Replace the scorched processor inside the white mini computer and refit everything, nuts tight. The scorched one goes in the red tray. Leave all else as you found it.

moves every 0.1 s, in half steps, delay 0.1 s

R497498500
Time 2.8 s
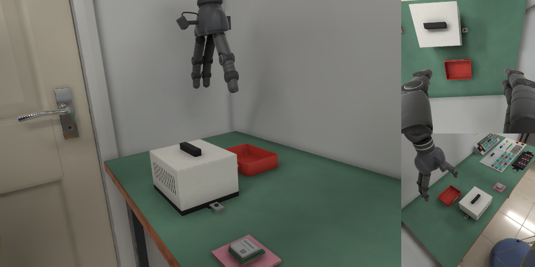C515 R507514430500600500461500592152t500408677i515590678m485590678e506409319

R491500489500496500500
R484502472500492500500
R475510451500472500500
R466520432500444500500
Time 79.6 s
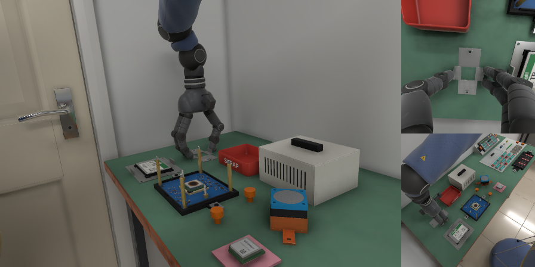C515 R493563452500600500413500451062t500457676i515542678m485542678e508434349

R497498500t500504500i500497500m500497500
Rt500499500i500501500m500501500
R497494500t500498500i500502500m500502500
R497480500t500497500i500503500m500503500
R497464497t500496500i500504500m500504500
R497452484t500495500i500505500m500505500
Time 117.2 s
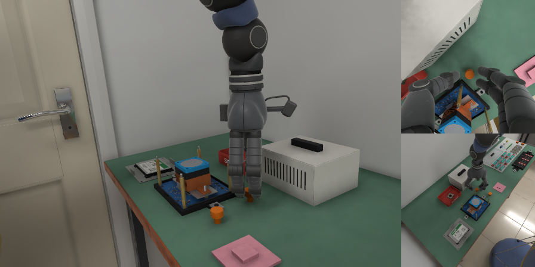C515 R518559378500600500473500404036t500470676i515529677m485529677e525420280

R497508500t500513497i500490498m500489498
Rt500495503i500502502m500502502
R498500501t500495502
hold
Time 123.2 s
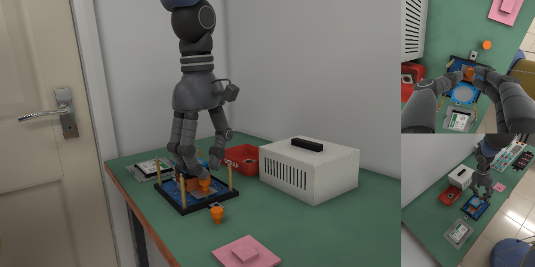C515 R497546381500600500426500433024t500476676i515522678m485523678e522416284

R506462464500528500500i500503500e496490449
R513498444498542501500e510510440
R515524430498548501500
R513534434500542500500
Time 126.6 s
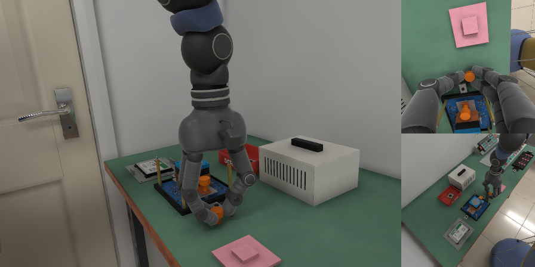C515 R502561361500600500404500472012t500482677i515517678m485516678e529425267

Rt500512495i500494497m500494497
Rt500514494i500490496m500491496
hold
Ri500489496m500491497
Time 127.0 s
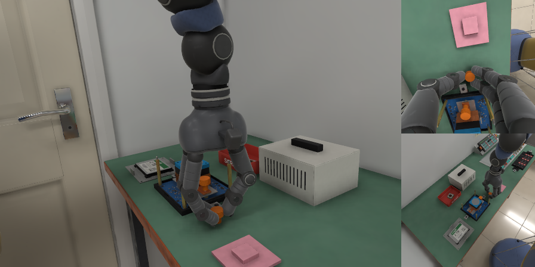C515 R502561361500600500404500472010t500484676i515516678m485515677e529425267

hold
hold
R497476503
R495450507
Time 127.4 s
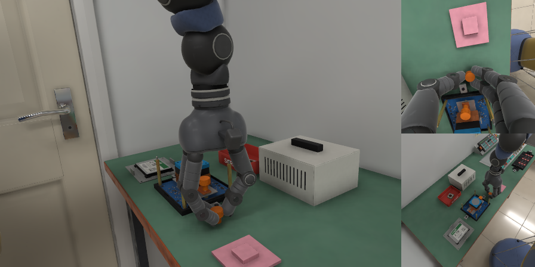C515 R502561361500600500404500472009t500484676i515516678m485515678e529425267

R488430523e473462496
R481420542e467456517
R473422562e470458536
R469430573e474464550
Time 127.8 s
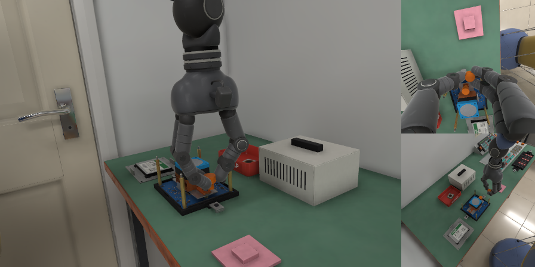C515 R499545367500600500404500472009t500484676i515516678m485515678e523417267

R467438579e475468560
R467444579e475474563
R463448583e474476569
R463454583e474480569
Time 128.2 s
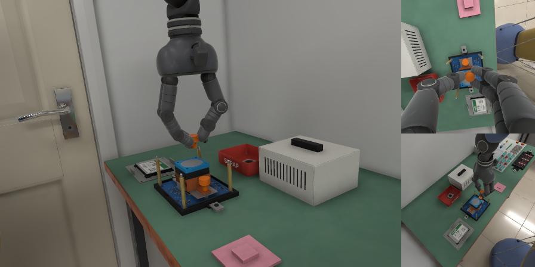C515 R492532385500600500404500472009t500484676i515516678m485515678e517409281

R464464582e477486569
R468480574e483496567
R479512549e498512551
R488544523e517528536
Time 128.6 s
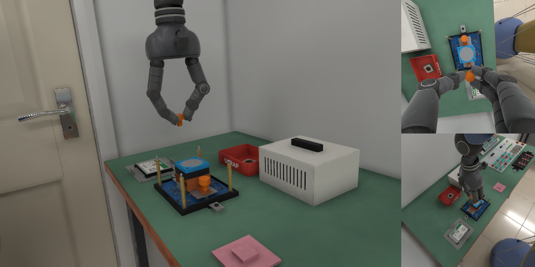C515 R485526402500600500404500472009t500484676i515516678m485515678e510405297

R495574509e530542530
R497592503e535552533
R497586500e534550529
R497566500e526540522
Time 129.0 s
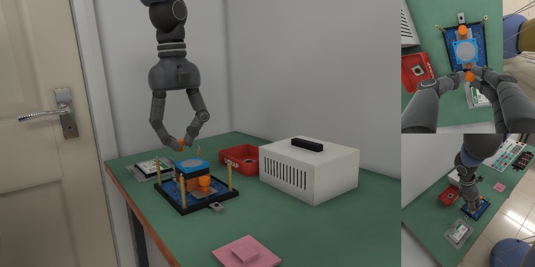C515 R484544404500600500404500472009t500484676i515516678m485515678e515413306

R494540500
R496516501
hold
hold
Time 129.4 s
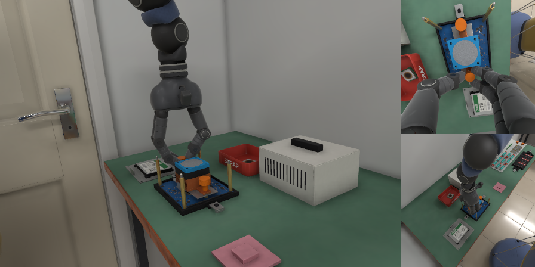C515 R484552404500600500404500472009t500484676i515516678m485515678e519418309

hold
R497500500
R497502500
R496506501
R496510501
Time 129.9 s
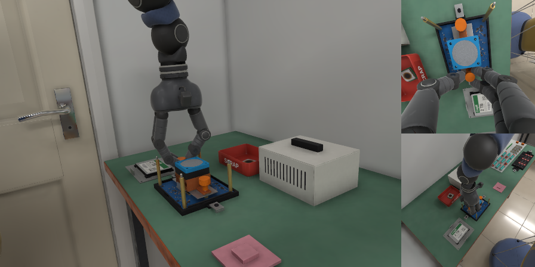C515 R484552403500600500404500472009t500484676i515516678m485515678e519419309

R498514501
R498514501
R498508501
R497502500
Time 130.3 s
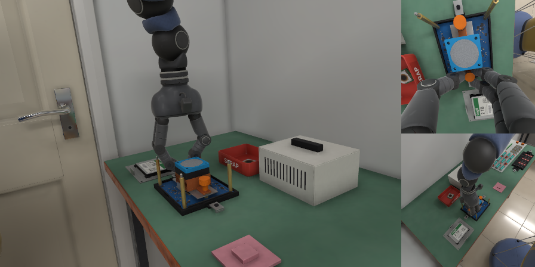C515 R484555404500600500404500472009t500484676i515515678m485515677e520421311

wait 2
R497500500t500506498i500495498m500496498
R497498500t500499500i500499500m500499500
Rt500499500i500501500m500502500
R498498501t500498500i500503500m500503500
R498490501t500497500i500504500m500504500
R497476500t500492500i500509500m500509500
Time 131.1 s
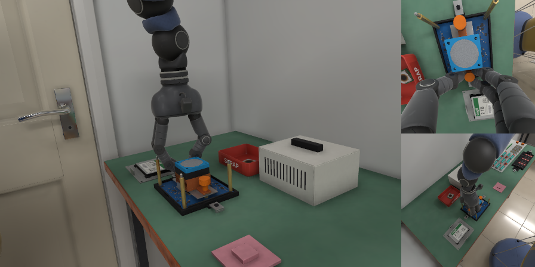C515 R484555403500600500404500472014t500481676i515517678m485517678e520421310

R497458500t500484500i500517500m500517500
R496444501t500477500i500523500m500523500e482470481
R497444500500492500500t500474500i500526500m500526500e479466481
R500450497500480500500t500473500i500527500m500527500e480472480
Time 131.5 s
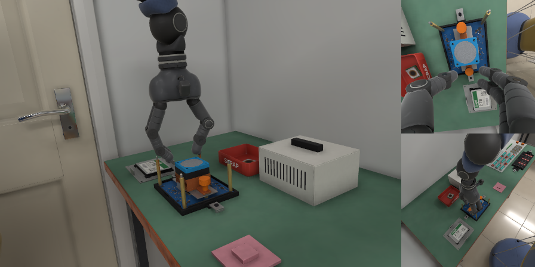C515 R484545403500600500404500471053t500461676i515537678m485536678e517416307

R504466492500458500500t500473500i500527500m500528500e485476482
R505484488500438500500t500474500i500527500m500528500e487480482
R504494486500430500500t500475500i500524500m500524500
R504498486499428498500t500484501i500519500m500519500
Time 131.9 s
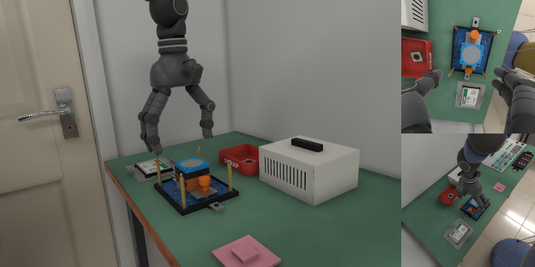C515 R485540401500600501421500438120t500428677i515570679m485571678e513409302

R504498486499428498500t500489500i500511499e488484489
R504500486500428500500t500494499e488484486
R504500486500428500500e491486486
R504502486500426500500t500499500i500501500e491488489
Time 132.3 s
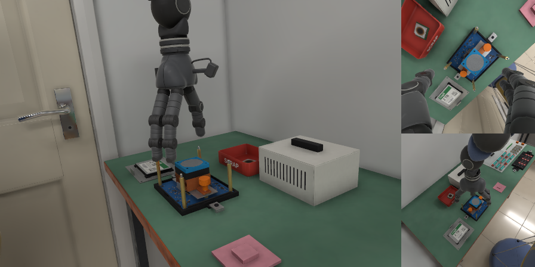C515 R487540398500600500467500406150t500413677i515585678m485586678e511406300

R504506489500428500500e492492494
R504510489500428500500t500501500e493494495
R502514490500428500500e494494500
R500518494500434500500
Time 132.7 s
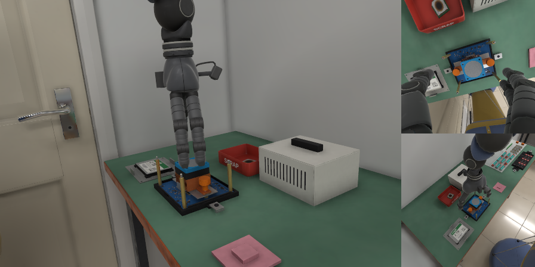C515 R488542395500600500523500403151t500413677i515586678m485586678e508403298

R499532498500456500500
R499546498500480500500
R500546500
R497536500
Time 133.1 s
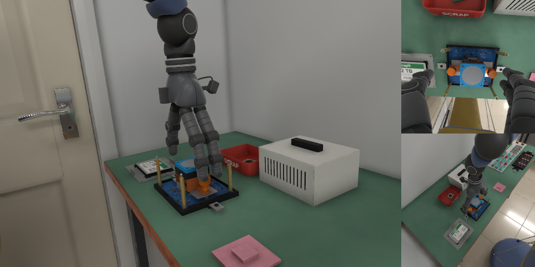C515 R489550394499600500549500413150t500413676i515586678m485586678e510405301

R496522501
R496508501
hold
hold
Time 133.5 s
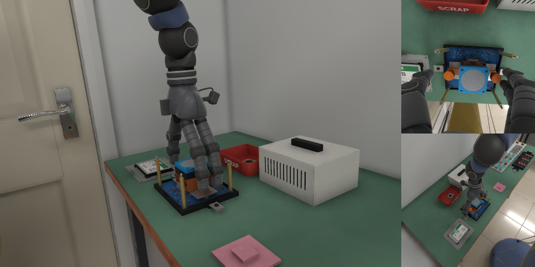C515 R489555394499600500549500413150t500413676i515586678m485586678e512408303

hold
R490494454e498488463
R485492416
R501494442
R522500495
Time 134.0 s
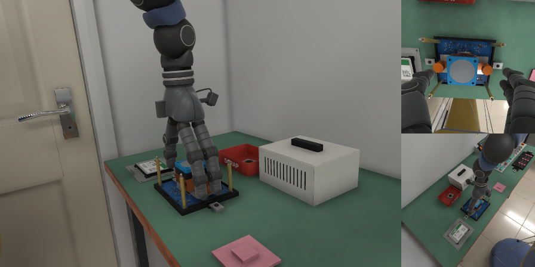C515 R487554384500600500549500413150t500413676i515586678m485586678e512406295

R521504522
R509502524499500498500
R513500518
R516500513t500504502
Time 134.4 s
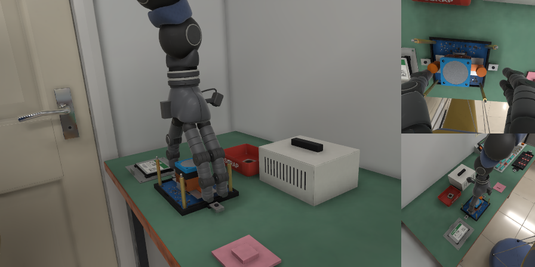C515 R490555385499600500551501414152t500410675i515586678m485586678e513407295

R518500509t500506503
R517500504t500508504
R516500500t500511504
R516500497t500512504
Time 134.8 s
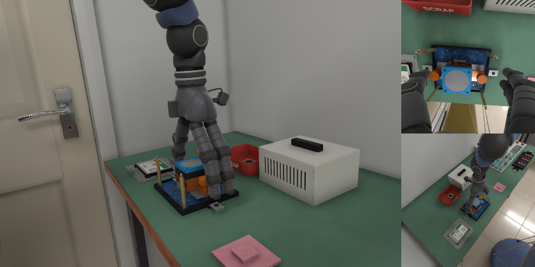C515 R494555388499600501550501413152t500406674i515586678m485586678e514408296

R524500504t500514504
R522500513t500514505e499504514
R475498526t500511503e488498536
R425494529t500498500e483492545
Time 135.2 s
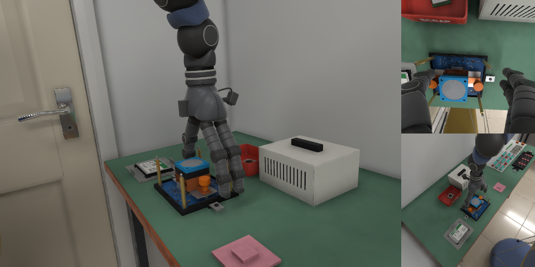C515 R499555389499600500549501413146t500417678i515586678m485586678e514409296

R431492480t500494498e492488496
R464492429t500493498e504490442
R505496444
R526502491
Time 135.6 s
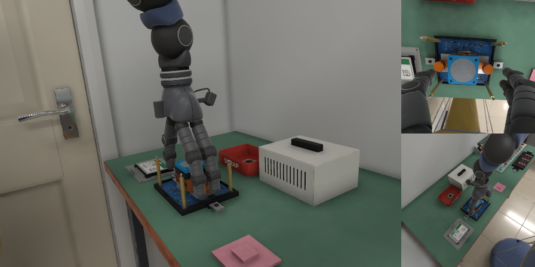C515 R487554385501600500549500413149t500415677i515586678m485585678e512406295

R523504518
R512502521
R517502517
R520502512t500504501
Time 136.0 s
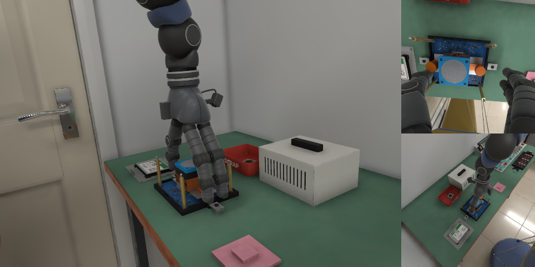C515 R490555385499600500551501414152t500410676i515586678m485585678e513407294

R519502507t500507503
R519500505t500511504
R520500502t500514505
R518500500t500516506
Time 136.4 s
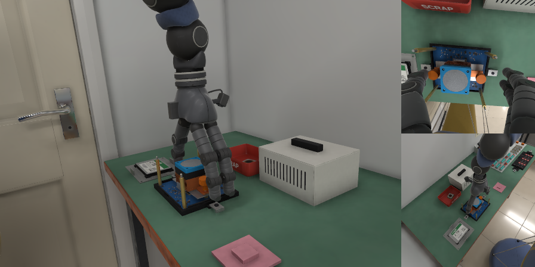C515 R494555387499600501550501414152t500403673i515586678m485585678e514408295

R522500505t500518506e500502506
R520500515t500518506
R473496527t500513504
R425492529t500498500
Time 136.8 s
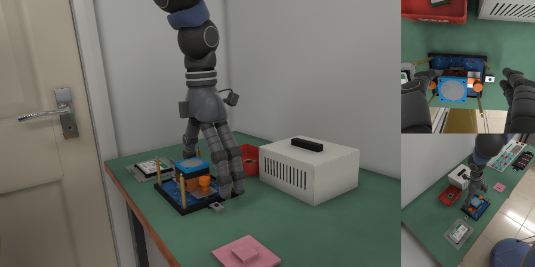C515 R499556389499600500549501413144t500419678i515586678m485585678e514409296

R431492480t500492498
R464492429t500491497e501486445
R504496442
R526500491
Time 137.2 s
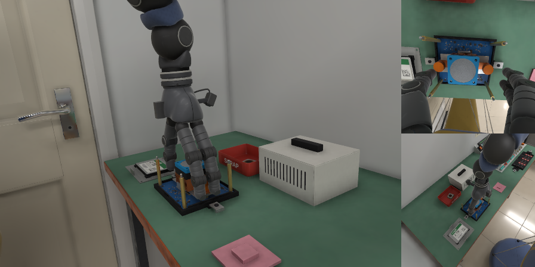C515 R487554384500600500549500413148t500415678i515586678m485585678e512406295

R523504518
R512502521
R515502518
R519502513t500504502
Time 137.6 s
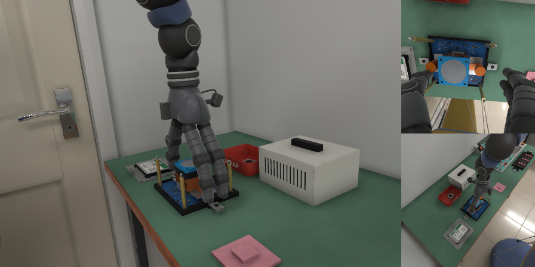C515 R490555384499600500551501414152t500410675i515586678m485585678e514408294

R521502509t500507503
R521500506t500510504
R518500500t500513505
R517500499t500516505
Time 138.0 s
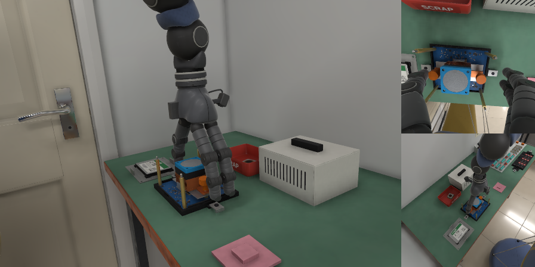C515 R494555387499600501550501414152t500404673i515586678m485585678e514409295

R522500505t500517506
R520500515t500518506
R473496527t500513504e488496536
R427494538t500499500e478490552
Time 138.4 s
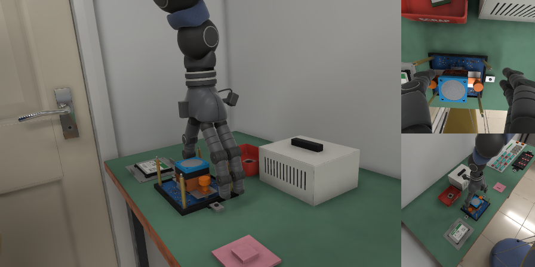C515 R499556389499600500549501413145t500418678i515586678m485585678e515410296

R439494527t500492498
R476496509t500491497
R499498498
hold
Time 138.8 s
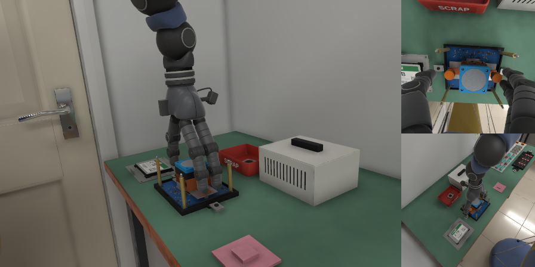C515 R488555394500600500549500413148t500415678i515586678m485585678e511408303

R498498494
R488494455
R486494421
R503496445
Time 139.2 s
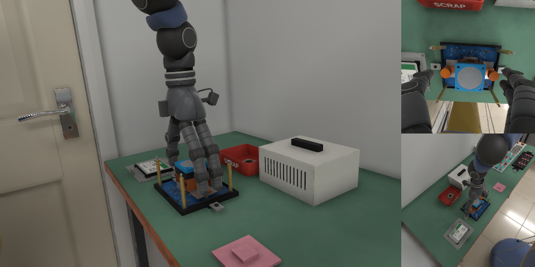C515 R488555389500600500549500413150t500413676i515586678m485585678e512408299

R523500494e505504491
R523504518e503504513
R514504520
R517504517t500502501
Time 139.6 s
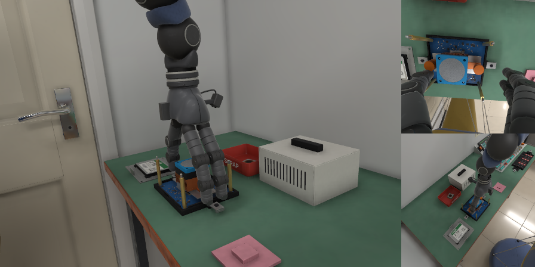C515 R490555383499600500551501414152t500411676i515586678m485585678e514407293

R519502513t500505502
R521502509t500509504
R521502506t500512505
R518500503t500515506
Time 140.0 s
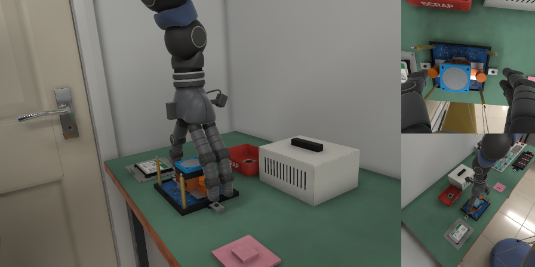C515 R493555386499600501551501414152t500403673i515586678m485585678e514408295

R517500499t500517506
R522502505t500519506
R520502515t500519506
R472498529t500513504
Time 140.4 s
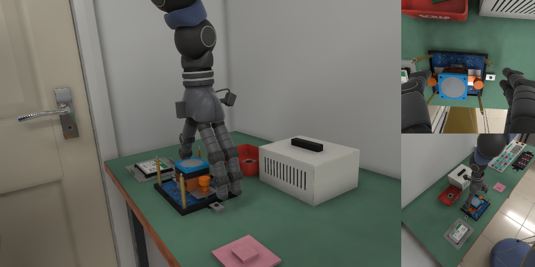C515 R498556388499600501549501413151t500412676i515586678m485585678e515409295

R425492529t500497499e479490546
R431490480t500491498e483482499
R464490429t500491497e501486442
R502496443
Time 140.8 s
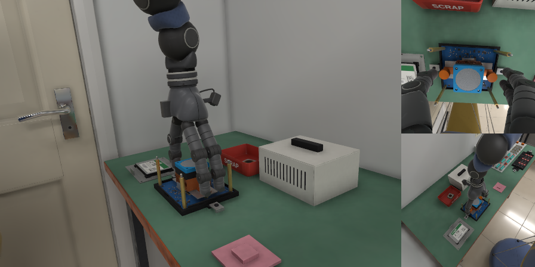C515 R488555390500600500549500413145t500418678i515586678m485585678e512407300

R526502491
R523506518
R512502521
R517502517
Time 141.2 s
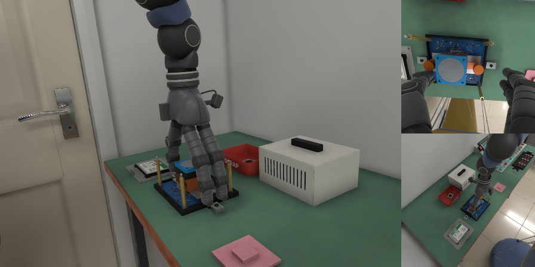C515 R490555383499600501551501414151t500412676i515586678m485585678e514408293

R520502515
R521502509t500507503
R521500506t500511505
R518500500t500514506
